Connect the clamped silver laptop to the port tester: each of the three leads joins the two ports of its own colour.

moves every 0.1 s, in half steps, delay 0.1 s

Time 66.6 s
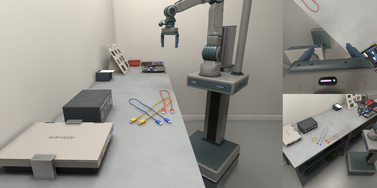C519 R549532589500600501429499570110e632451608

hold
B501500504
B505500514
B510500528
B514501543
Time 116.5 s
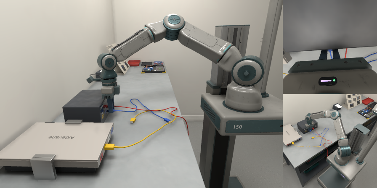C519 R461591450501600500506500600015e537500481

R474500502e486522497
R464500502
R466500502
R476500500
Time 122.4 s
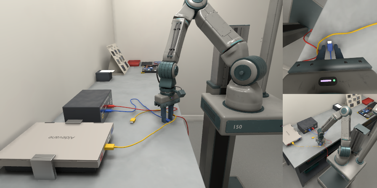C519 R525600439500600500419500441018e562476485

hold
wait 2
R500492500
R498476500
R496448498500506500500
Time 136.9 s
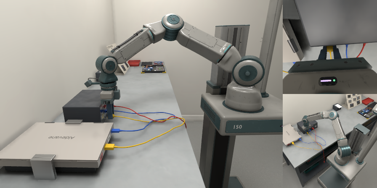C519 R463592436500600500506500600019e534500476

hold
hold
hold
hold
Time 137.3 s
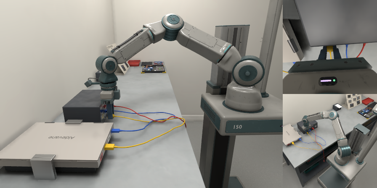C519 R463592436500600500506500600019e534500476

hold
hold
R496498500
R492498501
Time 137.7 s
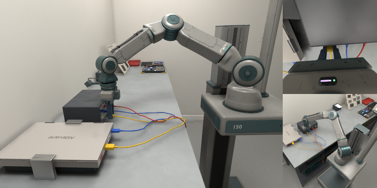C519 R463592436500600500506500600019e534500476

R486498501
R484500501
R484500501
R480500501
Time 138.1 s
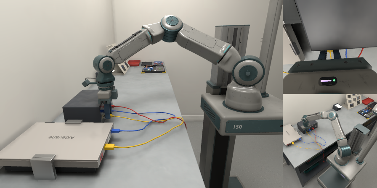C519 R460592436500600500506500600019e533501475

R472500500
R464500502
R464500502
R474500502
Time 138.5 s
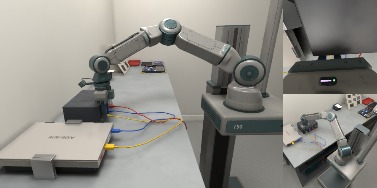C519 R458592436503600500506500600020e530505473

R484500501
R496500500
R500500500
R502500500
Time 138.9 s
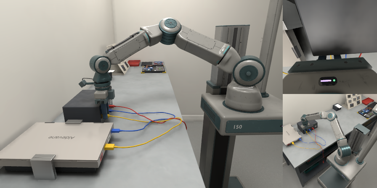C519 R458592436500600500506500600019e531504473

R504500500
hold
hold
hold
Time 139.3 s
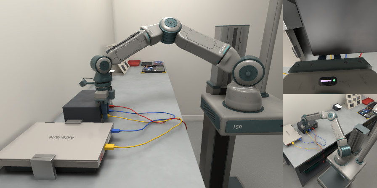C519 R458592436499600500506500600019e532503474

hold
hold
hold
hold
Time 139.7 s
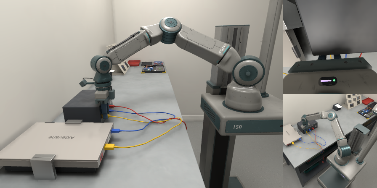C519 R458592436499600500506500600019e532503474

hold
hold
hold
hold
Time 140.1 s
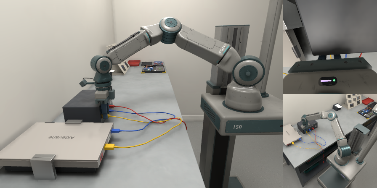C519 R458592436499600500506500600019e532503474

hold
hold
hold
hold
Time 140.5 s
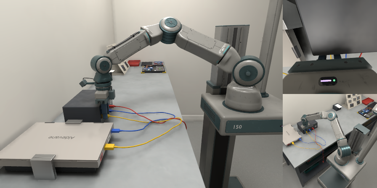C519 R458592436499600500506500600019e532503474

hold
hold
hold
hold
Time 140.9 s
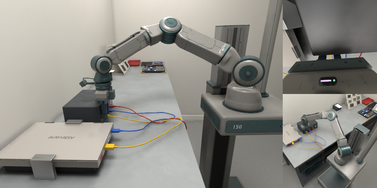C519 R458592436499600500506500600019e532503474

hold
hold
hold
hold
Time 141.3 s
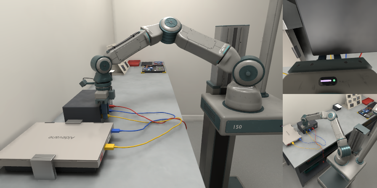C519 R458592436499600500506500600019e532503474

hold
hold
hold
hold
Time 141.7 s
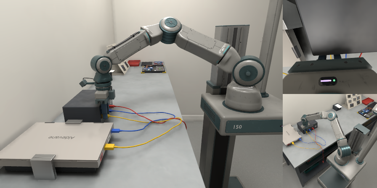C519 R458592436499600500506500600019e532503474

hold
hold
hold
hold
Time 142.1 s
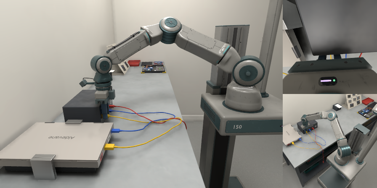C519 R458592436499600500506500600019e532503474

hold
hold
hold
hold
R504500500500500498511
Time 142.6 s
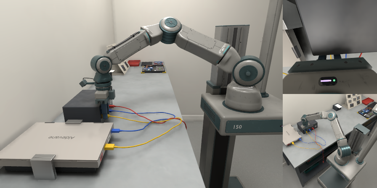C519 R458592436499600500506500600019e532503474

hold
hold
hold
hold
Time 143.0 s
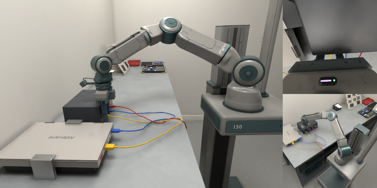C519 R458592436500600500506500600030e532503474

hold
R502486500
R508470499500500500503
R526448498
R550438497
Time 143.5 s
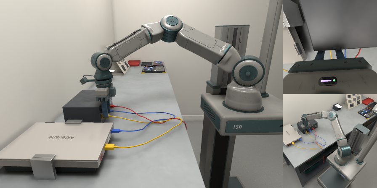C519 R459587436500600500506500600033e533501474

R584454495500500496500
R615480493499500492500
R629496492499500490500e565436518
R633500493501500490500
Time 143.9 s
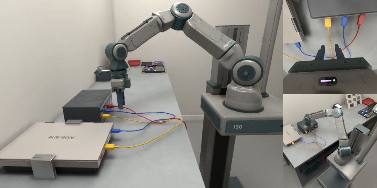C519 R479579435503600500506500600033e544488478

R633500491501500490500
R631502492499500490500
R631502492499500490500
R631502492499500490500
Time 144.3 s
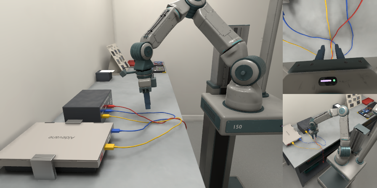C519 R511580433510599500506500600033e562473480

R627502492499500490500
R619506494499502492500
R599514494499502492500
R574520495
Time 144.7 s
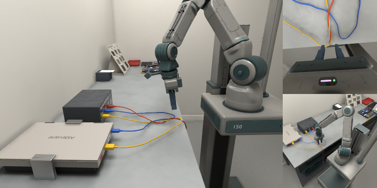C519 R536581432516599499506500600033e574465478

R542524497500500496500
R520524497
R508516499
R502506500
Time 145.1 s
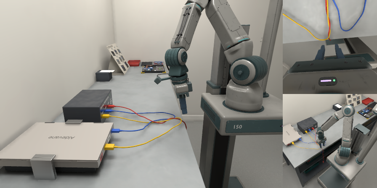C519 R542586431517598499506500600033e573465477

R500502500
hold
hold
hold
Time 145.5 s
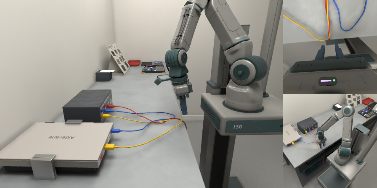C519 R543586431517598499506500600033e573465478

R500508500500498500488
R500520500
R502532500
R502540500
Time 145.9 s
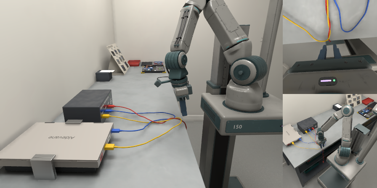C519 R542589431517598499505500600021e571466478

R504540500
R504534500
R504528500
R504520500500500500478
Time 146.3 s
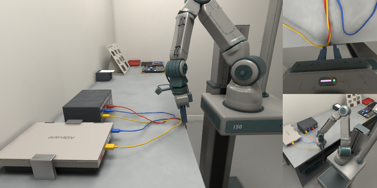C519 R543597431518598499506500600021e564470477

R502510500
hold
hold
hold
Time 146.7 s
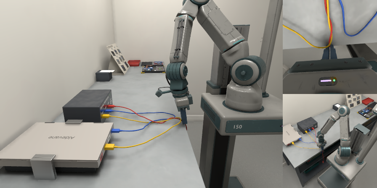C519 R544599431518598499505500600002e561472477

hold
hold
hold
hold
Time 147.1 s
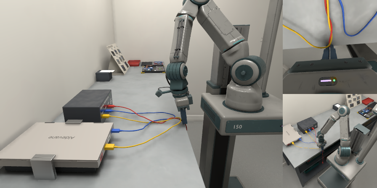C519 R544599431518598499505500600002e561472477

hold
hold
hold
hold
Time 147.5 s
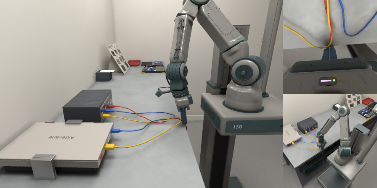C519 R544599431518598499505500600002e561472477

hold
hold
hold
hold
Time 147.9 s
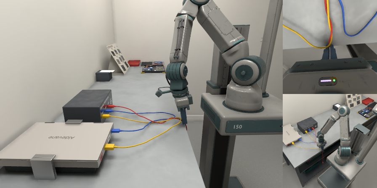C519 R544599431518598499505500600002e561472477

hold
hold
hold
hold
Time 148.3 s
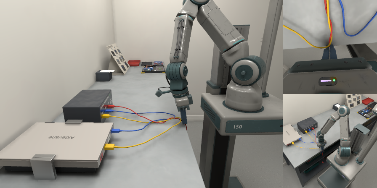C519 R544599431518598499505500600002e561472477

hold
hold
hold
hold
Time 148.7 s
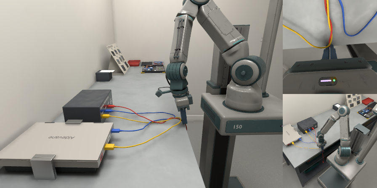C519 R544599431518598499505500600002e561472477

hold
hold
hold
hold
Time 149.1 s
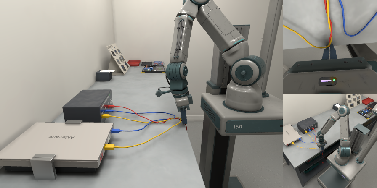C519 R544599431518598499505500600002e561472477

hold
hold
hold
hold
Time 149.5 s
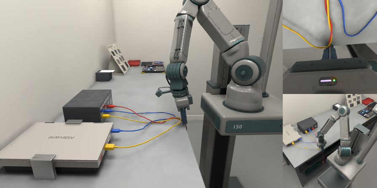C519 R544599431518598499505500600002e561472477

hold
hold
hold
hold
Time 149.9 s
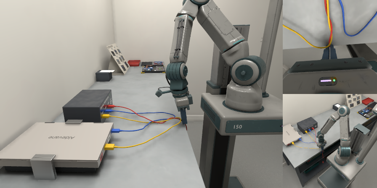C519 R544599431518598499505500600002e561472477

hold
hold
hold
R498490502
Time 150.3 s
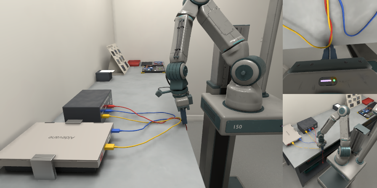C519 R544599431518598499505500600002e561472477

R496476504500500502500
R493458508500500504500
R491446511500500504500
R489442513500502504500
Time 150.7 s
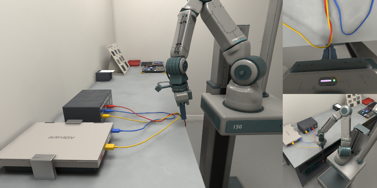C519 R542593432516599499505500600002e567468477

R485442513500500506500
R481438515501500508500
R477434517501500510500
R471434520501500512500
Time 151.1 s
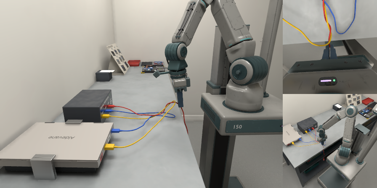C519 R539579436510599500506500600002e581462477

R467434522501500514500e560482498
R463432522501500514500e554488501
R463434522501500514500e548494503
R461438520501500514500
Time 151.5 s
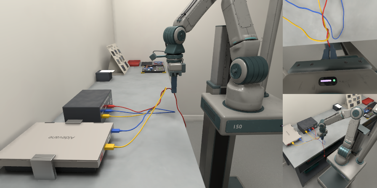C519 R531564440500600500506500600002e594457476

R461444518501500512500
R463452516499500510500
R467458516499500510500
R467460516501500510500
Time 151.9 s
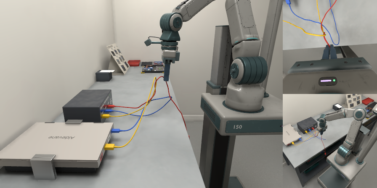C519 R523553444491600500506500600002e601457477

R467460514501500508500
R465462514501500508500
R463462514499500508500
R463462514499500508500
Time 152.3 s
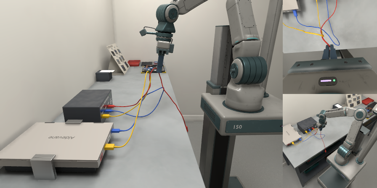C519 R516544447485599501506500600002e602457478

R463462514501500508500e496502506
R465464514501500508500
R465464514499500508500
R471470512499500508500
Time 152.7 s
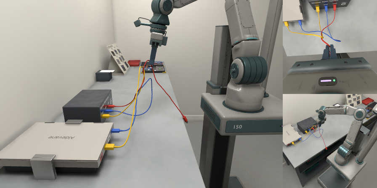C519 R508536450479598501506500600002e601458479

R479478509502500506500
R488488505
hold
hold
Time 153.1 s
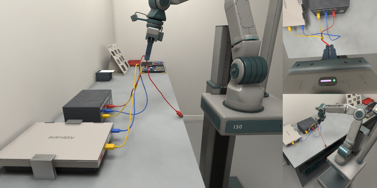C519 R504532452476597502506500600002e600458479

R502498500
hold
hold
hold
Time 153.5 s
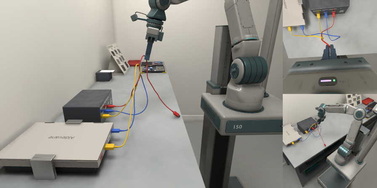C519 R504532452476597502506500600002e600458479

hold
R500500500
Re503494486
Re509482458
Re512476441
Re510478435
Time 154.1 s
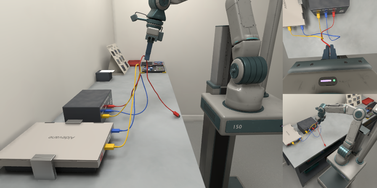C519 R504532452476597502505500600002e601456475

Re508482434
Re506484436
Re502486436
Re500488438
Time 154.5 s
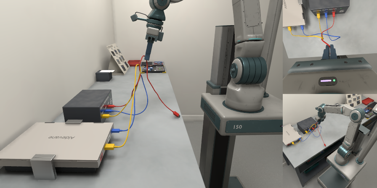C519 R504532452476597502505500600002e603452461

Re500492442
Re499496450
R498500504e495498454
R493500512500494500500
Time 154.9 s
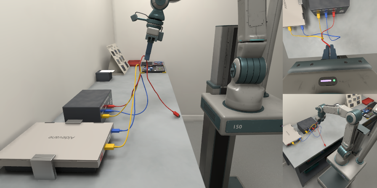C519 R504532452476597502505500600002e603450448

R491498521500486500500
R486496529500478502500
R481496539500474502500
R479496545500472500500
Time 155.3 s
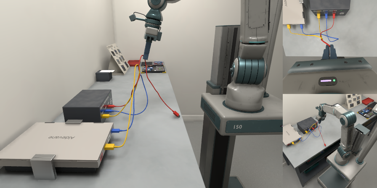C519 R502531455476597499496500600002e598450435

R479498541500470500500
R481498541500470502500
R483496543500470502500
R481496543500472502500
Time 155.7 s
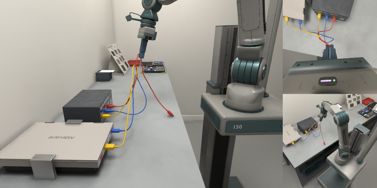C519 R498531464477597494474500597002e588453430

R484498535500476500500
R490498525500482500500
R495496516500490500500
hold
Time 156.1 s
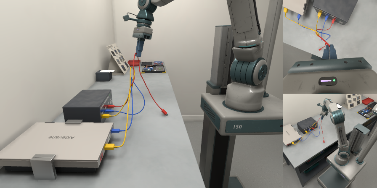C519 R495531472478597489457500590002e580455431

hold
hold
hold
hold
